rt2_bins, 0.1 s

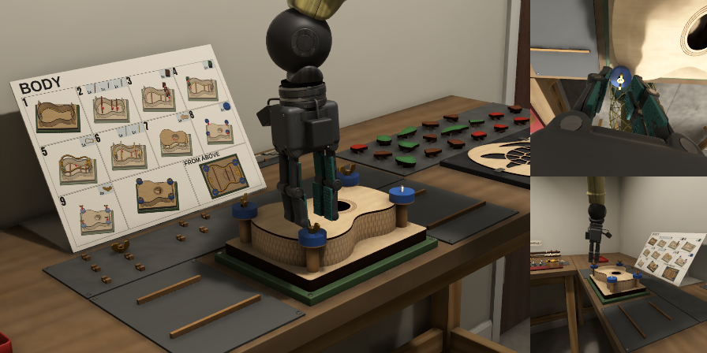R 524 23 1010, -9 5 -99, -47 -88 0, 34. Base. Camera -67 938 1437, 56 -76 -33, -82 -58 -4

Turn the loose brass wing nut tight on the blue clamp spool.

0 128 127 126 126 123 128 178 128 128 128
